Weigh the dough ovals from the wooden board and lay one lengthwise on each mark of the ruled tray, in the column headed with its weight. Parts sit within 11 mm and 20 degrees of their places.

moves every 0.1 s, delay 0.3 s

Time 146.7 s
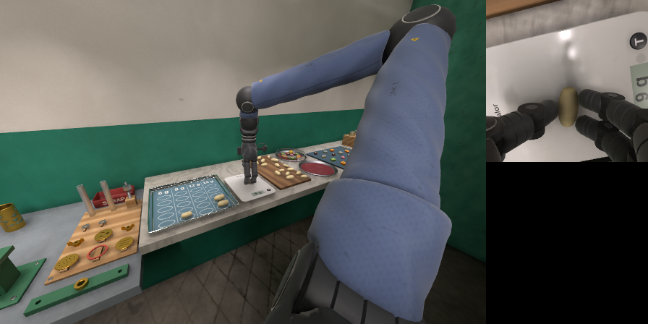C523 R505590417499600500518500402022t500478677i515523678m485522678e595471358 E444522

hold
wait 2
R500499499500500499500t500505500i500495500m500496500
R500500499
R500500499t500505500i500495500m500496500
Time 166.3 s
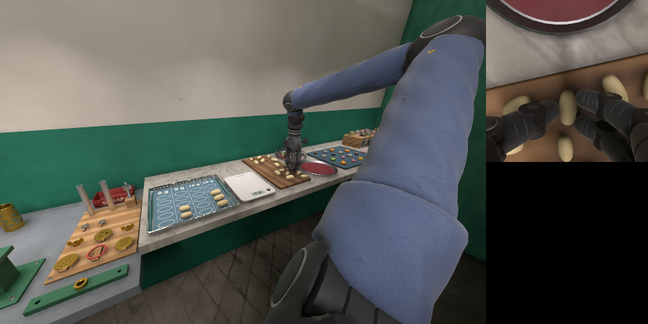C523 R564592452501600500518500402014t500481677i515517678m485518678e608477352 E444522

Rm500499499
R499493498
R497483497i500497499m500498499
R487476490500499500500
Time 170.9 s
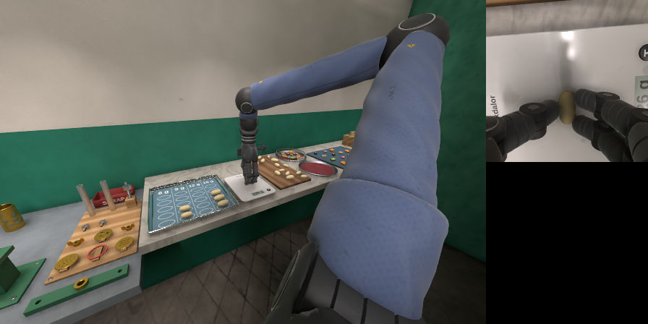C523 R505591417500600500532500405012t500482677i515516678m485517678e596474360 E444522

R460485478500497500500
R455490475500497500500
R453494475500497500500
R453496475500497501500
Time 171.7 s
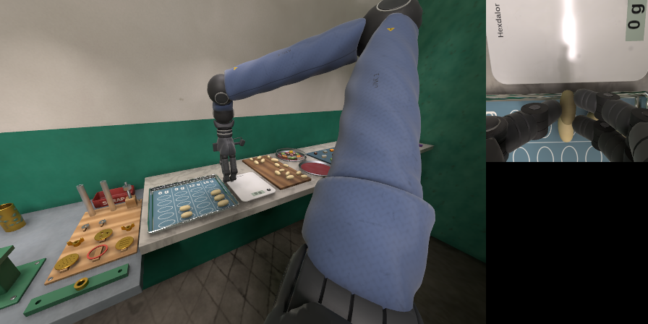C523 R477581403501600501538500407011t500483677i515516678m485517678e575464364 E444522

R453506475e463502516
R453508475499497501500
R459512477e464505516
R468518482500498502500e474519525
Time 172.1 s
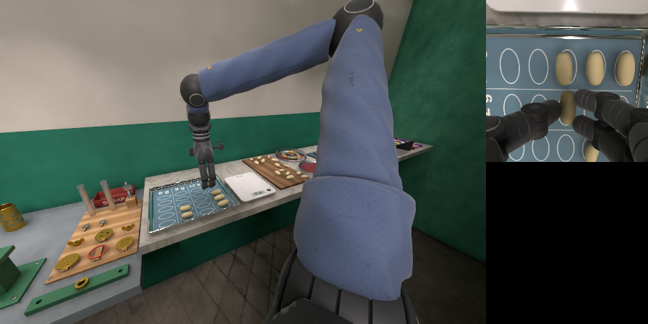C523 R457583392501600501542500409011t500483677i515516678m485517678e558463371 E444522

R481521489500498502500e484521523
R492518495
R498511498
hold
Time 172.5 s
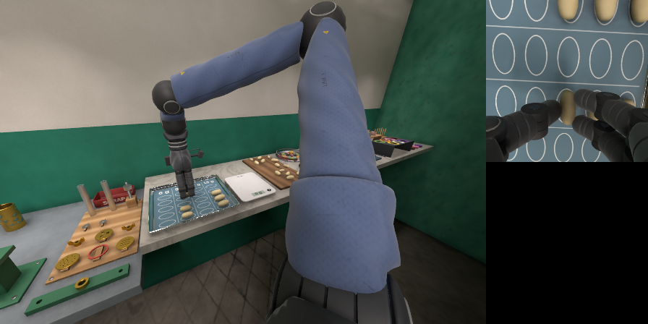C523 R441590384501600501545500410011t500483677i515516678m485517678e544466378 E444522

hold
hold
Rt500502500i500498500m500499500
Rt500499500i500499500m500499500
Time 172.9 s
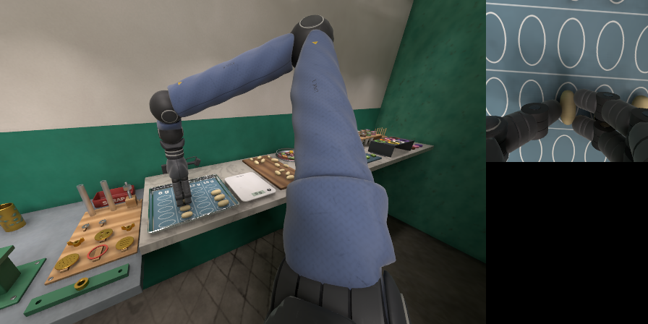C523 R440594383500600500545500411011t500483677i515516678m485517678e544468379 E444522

Rt500498500i500502500m500502500
Rt500498500i500503500m500502500
hold
Rt500499500i500501500
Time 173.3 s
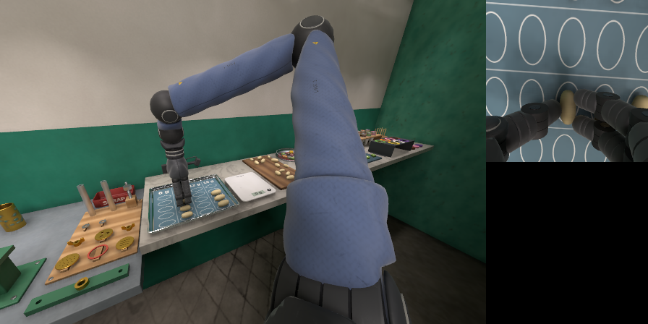C523 R439594384500600500545500411012t500482677i515516678m485517678e544468379 E444522

hold
hold
R501488499t500495500i500505500m500505500
R504478502500499500500
R515474514500496500500m500504500
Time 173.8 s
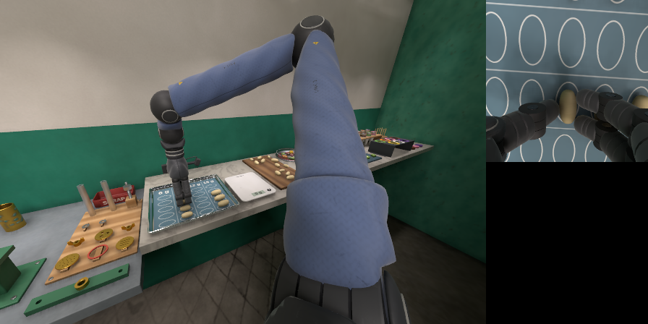C523 R439594384500600500545500411016t500480677i515519678m485519678e544468379 E444522

R527477528500493500500
R534483536500492500500
R536488539500492499500
R536491539500492499500
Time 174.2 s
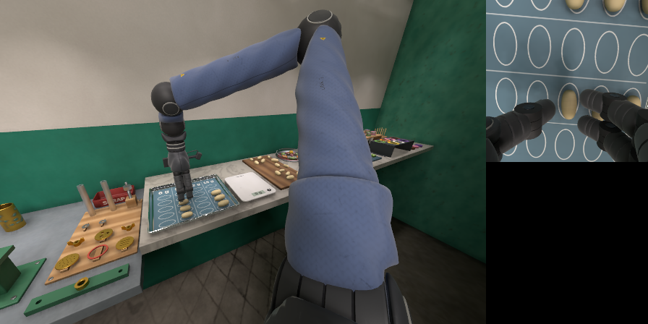C523 R444586388500600500549500413025t500476677i515523678m485523678e553466376 E444522

R537492539501492499500
R538494540501492499500e523509499
R538495540501492499500
R537497540501492499500
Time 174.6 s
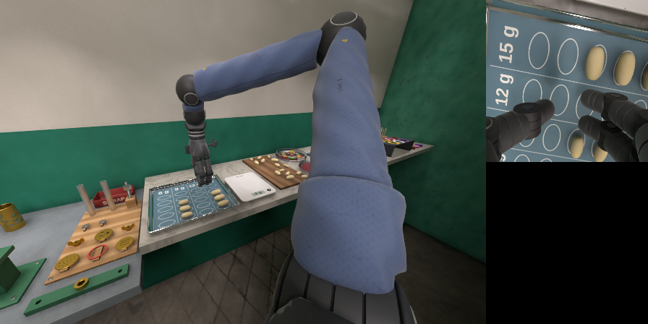C523 R459581405499600499559500419026t500475677i515524678m485524678e565469374 E444522

R537497540501491499500
R537497540501491499500
R538497540502492499500
R538498540502492499500
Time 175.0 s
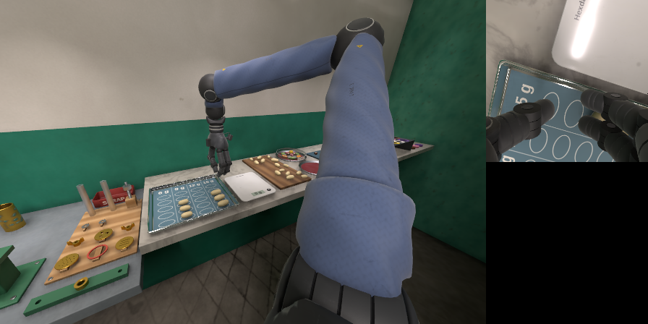C523 R475580422499600499568500427026t500475677i515524678m485524678e574472373 E444522

R538499540501492499500
R537500540501492499500
R537500541501492499500
R538500540501492499500
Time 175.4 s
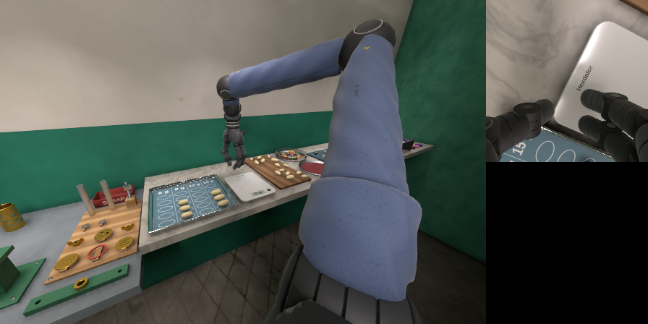C523 R491579440499600499577500436026t500475677i515524678m485524678e578473371 E444522

R538501540501492499500
R538502540501492499500
R538503540501492499500
R537503540502491499500
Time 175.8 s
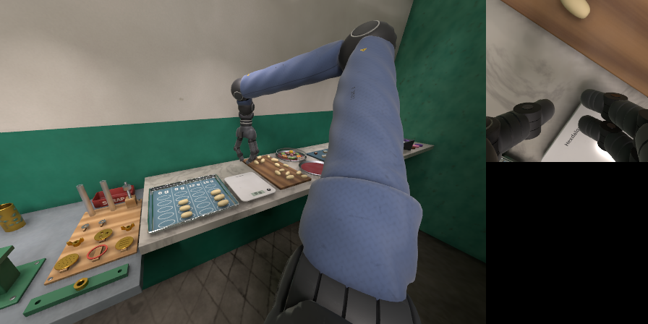C523 R507580457499600499584500446026t500475677i515524678m485524678e577473372 E444522

R535505538502492499500
R529507531501493499500
R521508522501495499500
R512505511
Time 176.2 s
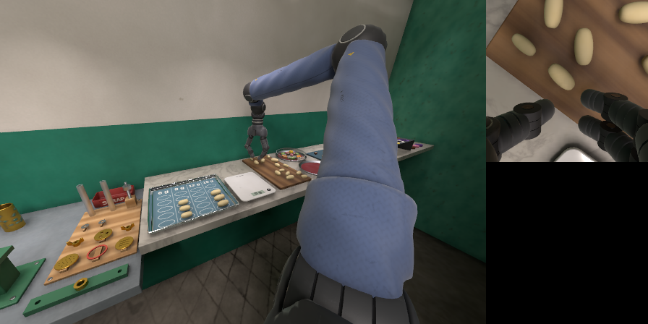C523 R522582474499600499590500457026t500475677i515524678m485524678e572474375 E444522

R504500503501499500500
hold
hold
R500503499501500500500
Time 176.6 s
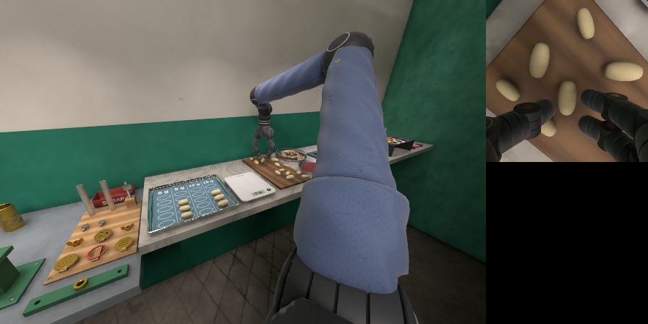C523 R530585483500600499593500462026t500475677i515524678m485524678e570476378 E444522

R500507499501499500500
R500510499e504512508
R500511498
R500509498
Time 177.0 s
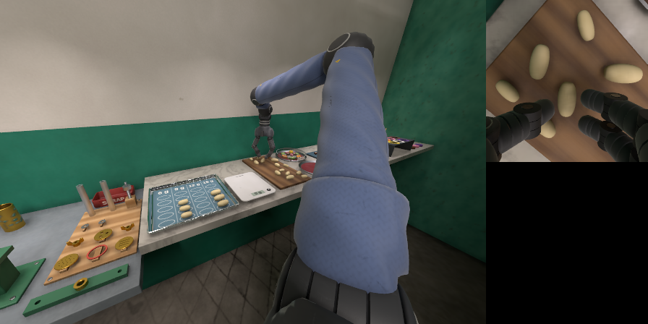C523 R530586483500600500593500463026t500475677i515524678m485524678e571477378 E444522

R500505499
hold
hold
hold
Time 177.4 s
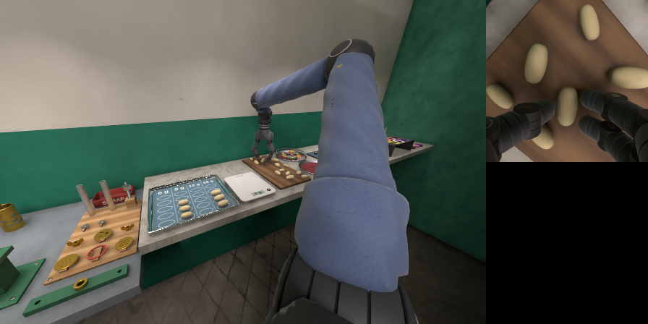C523 R530591483500600500593500463026t500475677i515524678m485524678e573480379 E444522

Rt500506500i500495500m500495500
hold
Rt500506500i500494500m500495500
Ri500494500m500495500
Rt500503498i500498499m500498499
